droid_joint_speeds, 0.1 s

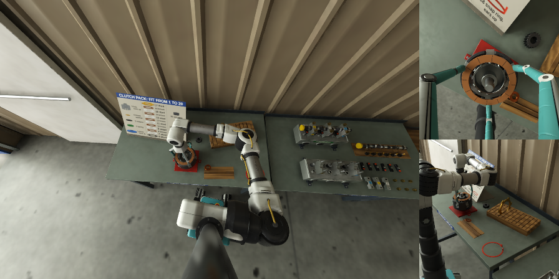R joints 78 -10 -90 82 -103 91 -7, 341 247 125, 0 -1 -100, 16 -99 1, 126, tips 0 -69 200, 60 34 200, -60 35 200. Torso joints 461. Base. Camera 39 11 1114, 42 8 -91, 20 -98 0

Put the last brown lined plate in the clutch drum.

[-0.04, 0.01, -0.04, -0.02, -0.03, -0.04, -0.02, 0.37, 0.000, 0.000, 0.000, 0.000, 0.000, 0.000, 0.000, 0.000, 0.000, 0.000, 0.000, 0.000, 0.00]
